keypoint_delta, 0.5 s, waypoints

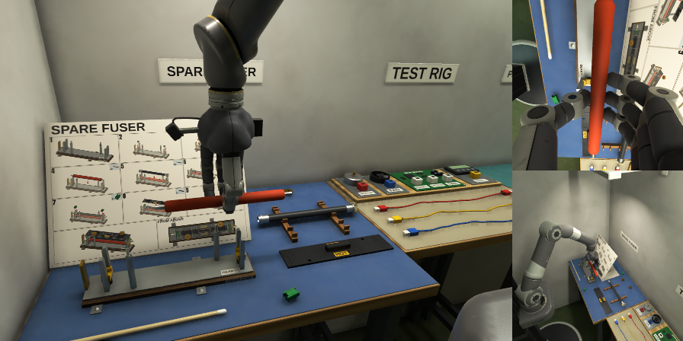R -47 280 520, 0 100 0, -27 0 96, 17, tips 0 -21 176, 30 20 178, 0 19 178, -30 19 178. Camera 440, 1 39 92, 100 -3 0

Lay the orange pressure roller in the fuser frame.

R410520455496500514504500486t500508497i500496499m500494498r500494498
